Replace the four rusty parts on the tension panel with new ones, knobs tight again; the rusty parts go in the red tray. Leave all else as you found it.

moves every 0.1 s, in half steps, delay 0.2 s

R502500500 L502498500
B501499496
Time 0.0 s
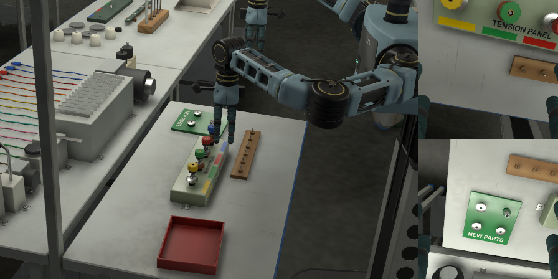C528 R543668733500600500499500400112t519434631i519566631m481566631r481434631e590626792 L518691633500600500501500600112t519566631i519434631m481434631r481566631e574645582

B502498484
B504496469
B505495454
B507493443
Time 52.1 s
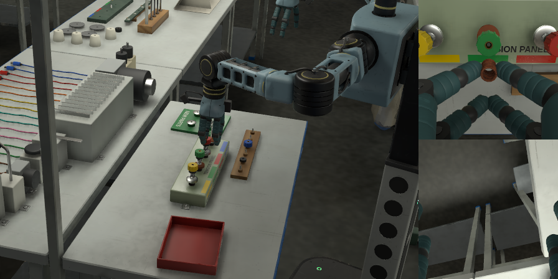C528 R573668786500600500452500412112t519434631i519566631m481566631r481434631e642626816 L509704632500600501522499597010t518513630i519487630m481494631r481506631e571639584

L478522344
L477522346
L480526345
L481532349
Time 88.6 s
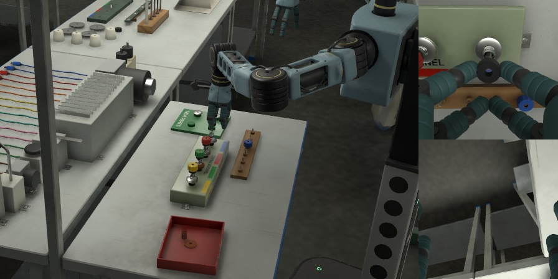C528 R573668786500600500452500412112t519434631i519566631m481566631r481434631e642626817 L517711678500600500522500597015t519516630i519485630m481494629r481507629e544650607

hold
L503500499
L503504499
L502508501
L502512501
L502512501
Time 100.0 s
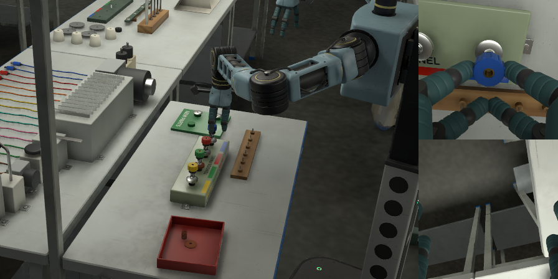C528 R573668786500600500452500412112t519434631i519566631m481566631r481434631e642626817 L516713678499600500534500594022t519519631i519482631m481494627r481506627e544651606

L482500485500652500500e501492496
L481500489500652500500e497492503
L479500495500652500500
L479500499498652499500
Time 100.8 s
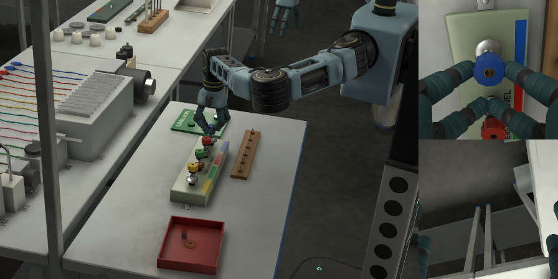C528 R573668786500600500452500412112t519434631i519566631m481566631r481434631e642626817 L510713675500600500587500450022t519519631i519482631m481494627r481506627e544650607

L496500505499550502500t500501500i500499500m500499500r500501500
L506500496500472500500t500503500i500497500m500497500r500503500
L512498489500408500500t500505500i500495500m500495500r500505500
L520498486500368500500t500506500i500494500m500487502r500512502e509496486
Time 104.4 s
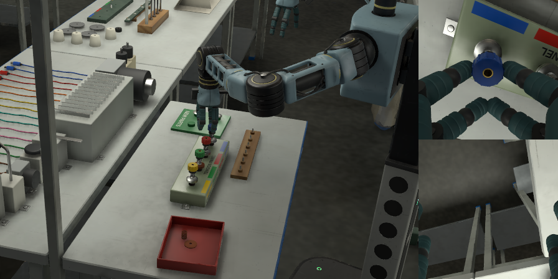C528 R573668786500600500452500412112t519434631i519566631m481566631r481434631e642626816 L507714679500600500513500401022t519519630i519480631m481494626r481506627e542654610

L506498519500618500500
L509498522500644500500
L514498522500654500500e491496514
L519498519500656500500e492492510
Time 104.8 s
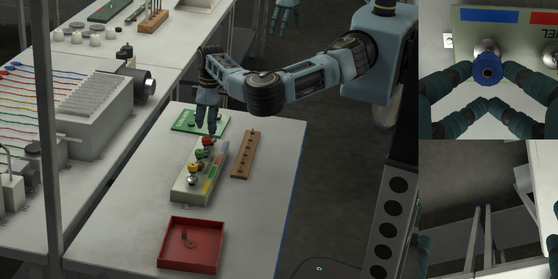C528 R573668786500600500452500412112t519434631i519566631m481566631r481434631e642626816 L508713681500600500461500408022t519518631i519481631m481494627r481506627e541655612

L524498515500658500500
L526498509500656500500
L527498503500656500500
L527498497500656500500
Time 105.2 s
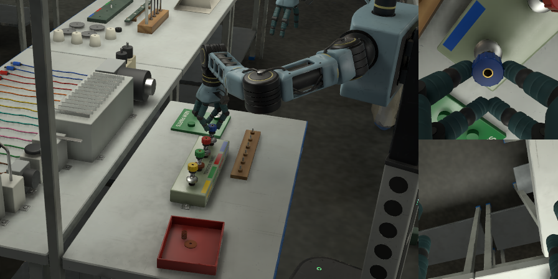C528 R573668786500600500452500412112t519434631i519566631m481566631r481434631e642626817 L511713684500600500404500473022t519518631i519481631m481494627r481506627e540654613

L526498492500656500500
L524498487500656500500
L521498482500656500500
L516498478500656500500
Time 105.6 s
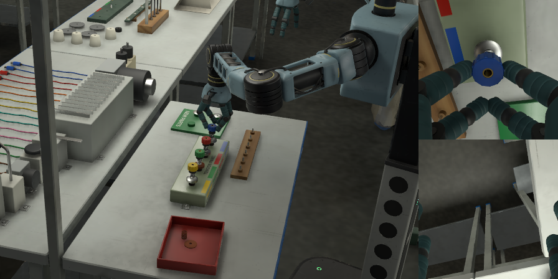C528 R573668786500600500452500412112t519434631i519566631m481566631r481434631e642626817 L515714683500600500419500558022t519518631i519481631m481494627r481506627e541653611

L511498474500658500500e510486482
L505498474500658500500
L500498475500656500500
L494500475500656500500
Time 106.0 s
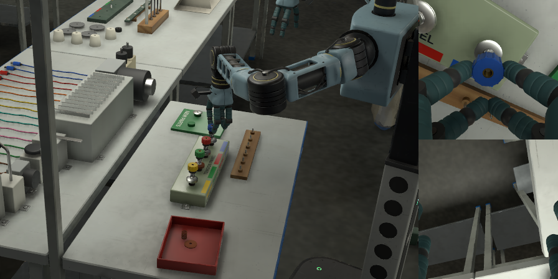C528 R573668786500600500452500412112t519434631i519566631m481566631r481434631e642626817 L517713680500600500495500600022t519519631i519481631m481494627r481506627e543651608

L489500477500656500500
L486498480500656500500
L482498485499656502500
L478498490499656502500
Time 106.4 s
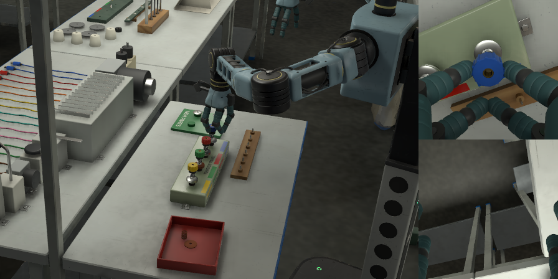C528 R573668786500600500452500412112t519434631i519566631m481566631r481434631e642626817 L515714676500600500575500567022t519519631i519481631m481494627r481506627e545651606

L476500496500656500500
L477498500500658500500e489492513
L477498507500658500500e489496513
L479498512500658500500e485496520
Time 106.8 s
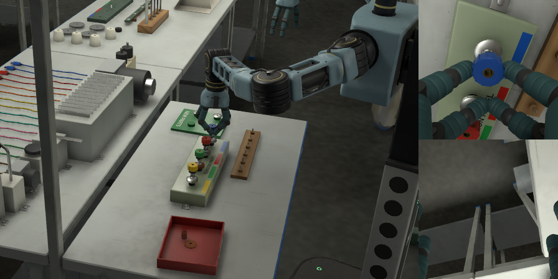C528 R573668786500600500452500412112t519434631i519566631m481566631r481434631e642626817 L511714675500600500599500484022t519519631i519481631m481494627r481506627e544650606

L485498512499630502500t500493498i500511497m500503498r500496498
L493498508499582502500t500499500i500499500m500500499r500501500
L502498501500510500500t500502500i500498500m500498500r500502500
L509498493500438500500t500504500i500496500m500496501r500504501
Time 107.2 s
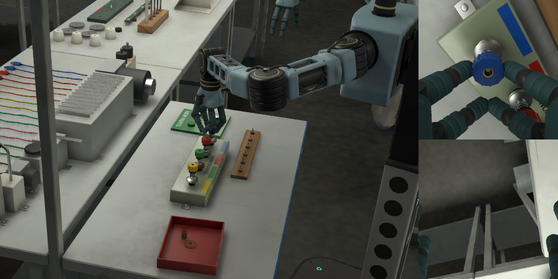C528 R573668786500600500452500412112t519434631i519566631m481566631r481434631e642626816 L508714676500600500560500420023t519519631i519480631m481493627r481507627e542650608

L517500489500384500500t500506500i500494500m500489502r500511502
L521498488500356500500t500506500m500487503r500513503
L526498492500346500500t500502500i500499500m500487503r500512503
L527500497500344500500m500491502r500509502
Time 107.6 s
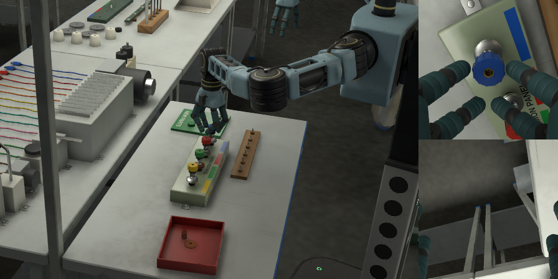C528 R573668786500600500452500412112t519434631i519566631m481566631r481434631e642626816 L510714675500600500590500457035t519525631i519475632m481485629r481515629e544650607

L527500503500344500500
L525500507500344500500
L523498512500344500500m500498500e497496503
L519498517500342500500r500501500e495502507
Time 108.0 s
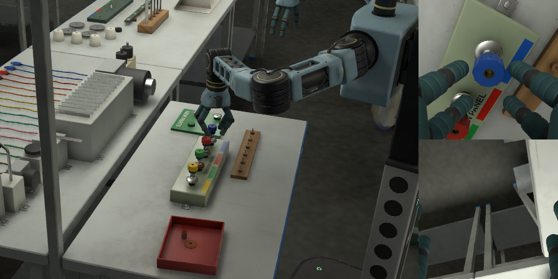C528 R573668786500600500452500412112t519434631i519566631m481566631r481434631e642626816 L514714675500600500590500543034t519525631i519475632m481477631r481523631e545651605

L516498520500342500500e491504514
L511500523500342500500e490510518
L504500525499344502500e487508519
L498498523500344500500e486508521
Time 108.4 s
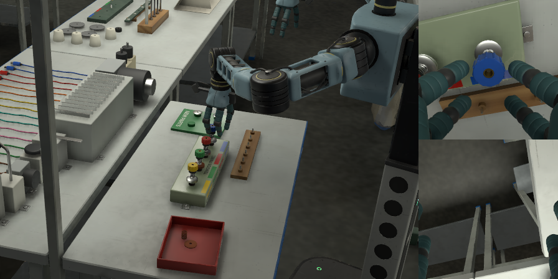C528 R573668786500600500452500412112t519434631i519566631m481566631r481434631e642626817 L517714678500600500522500598034t519525631i519475632m481476631r481524631e544651607

L494498523500344500500e486508523
L491498520500344500500e486506523
L486498516500344500500e488508521
L483500513500344500500e489506519
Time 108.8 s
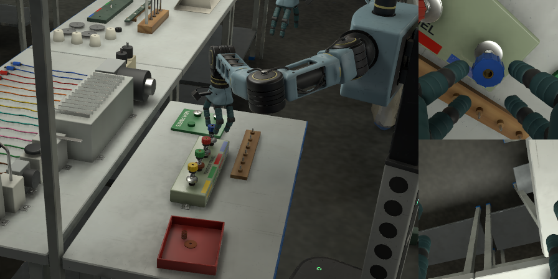C528 R573668786500600500452500412112t519434631i519566631m481566631r481434631e642626817 L516713682500600500438500578034t519525631i519475632m481476631r481524631e541652610

L478498507500342500500e492508516
L478500503500342500500
L476498496499342502500
L480500491499344502500
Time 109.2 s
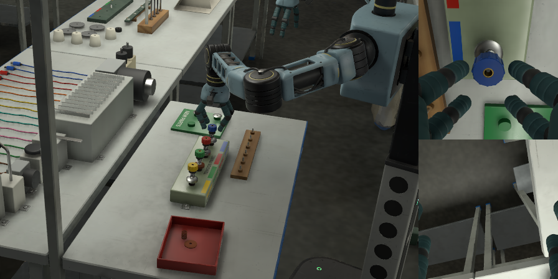C528 R573668786500600500452500412112t519434631i519566631m481566631r481434631e642626817 L512714684500600500400500500034t519525631i519475632m481476631r481524631e540653613

L481498487500344500500
L485500482500344500500
L488498479500344500500t500495500i500506499m500509500r500495500
L493498477500344500500
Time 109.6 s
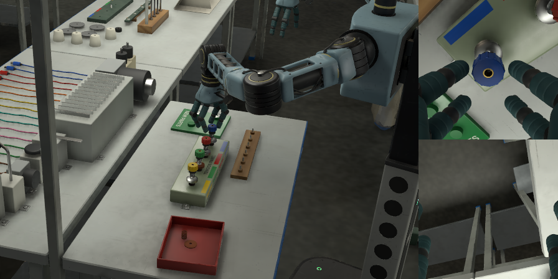C528 R573668786500600500452500412112t519434631i519566631m481566631r481434631e642626817 L508714682500600500438500422034t519525631i519475632m481476631r481524631e541655613

L499498478500370500500t500495500i500506500m500504500r500495500e506494487
L501498485500418500500t500495500i500502500m500504500r500495500
L503500492500462500500t500499500i500499500r500495500
Lt500496498i500508497m500506498r500494498
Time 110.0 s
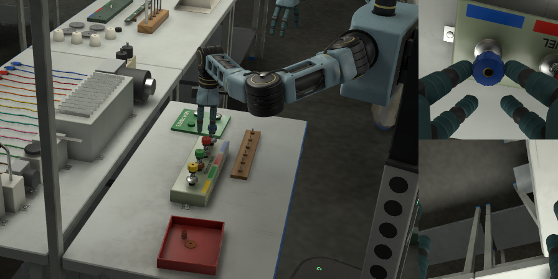C528 R573668786500600500452500412112t519434631i519566631m481566631r481434631e642626817 L507713679500600500508500400025t519520631i519479631m481482631r481519631e542654611

Lt500491496i500516494m500512495r500488495
Lt500487495i500522491m500517492r500484492
L502498501500508500500i500520492m500514494r500487494
L501498509500550500500i500520493
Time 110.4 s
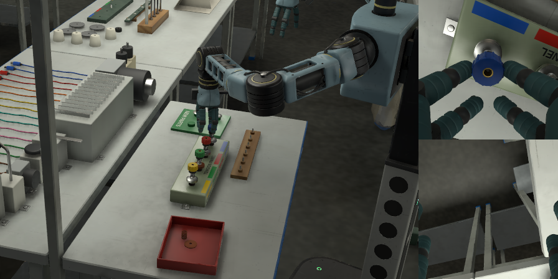C528 R573668786500600500452500412112t519434631i519566631m481566631r481434631e642626817 L507714679500600500514500401022t519519630i519481631m481493627r481508627e542654610

L503498516500598500500i500520492
L507498522499634502500
L514498522500650500500
L516498520500654500500
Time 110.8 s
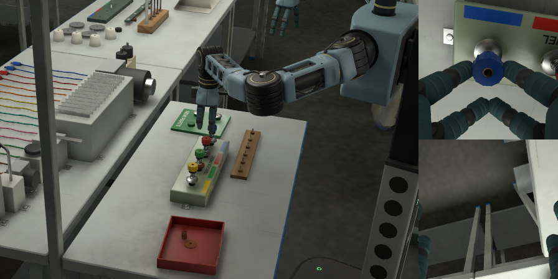C528 R573668786500600500452500412112t519434631i519566631m481566631r481434631e642626817 L508714681500600500471500404022t519519630i519481631m481495626r481507627e541654612

L522498516500656500500
L524498510500656500500
L528498505500658500500e498492499
L527498501500658500500e499488496
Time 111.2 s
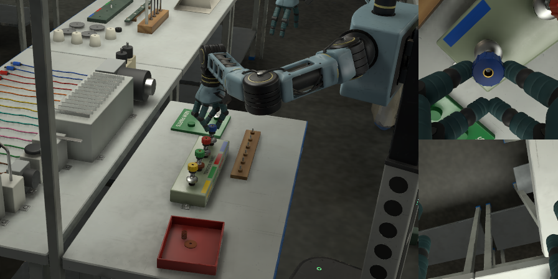C528 R573668786500600500452500412112t519434631i519566631m481566631r481434631e642626817 L510714684500600500408500462022t519519630i519481631m481495626r481507627e540655613

L527498495500656500500
L525498490500656500500
L522498484500656500500
L517498481500656500500
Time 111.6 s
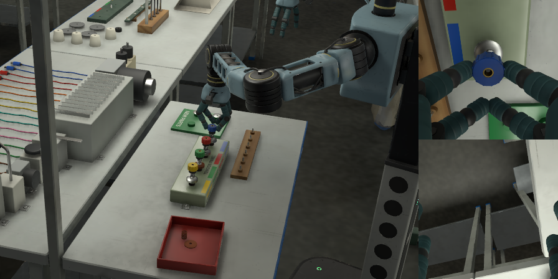C528 R573668786500600500452500412112t519434631i519566631m481566631r481434631e642626816 L514714684500600500413500548022t519519630i519481631m481495626r481507627e541653612

L514498477500656500500
L509500475500656500500
L503500473500656500500
L497498473500658500500
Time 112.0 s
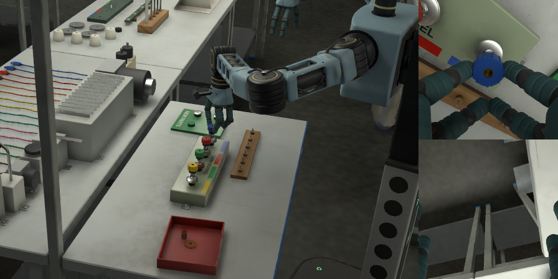C528 R573668786500600500452500412112t519434631i519566631m481566631r481434631e642626816 L517714680500600500483500599022t519519630i519481631m481495626r481507627e543652608

L491498476500658500500e508490488
L486498478500656500500e505490493
L483500483500656500500e501490496
L479498488499656502500
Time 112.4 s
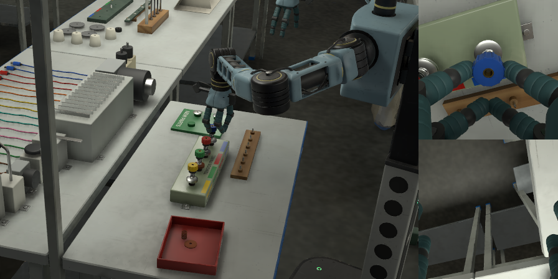C528 R573668786500600500452500412112t519434631i519566631m481566631r481434631e642626817 L516714676500600500567500575022t519519630i519481631m481495626r481507627e545651606

L477498492499656502500
L477498498500656500500
L477498505500658500500
L478498509500658500500
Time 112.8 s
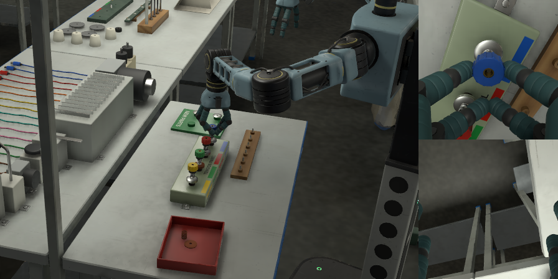C528 R573668786500600500452500412112t519434631i519566631m481566631r481434631e642626817 L512714675500600500600500495022t519519630i519481631m481495626r481507627e544650606

L483498513500650500500t500491497i500515495m500505498r500495498
L490498511500606500500t500497499i500505498m500502499r500498499
L495498507499550502500t500501500i500499500m500499500r500501500
L505498498499472502500t500503500i500497500m500497500r500503500
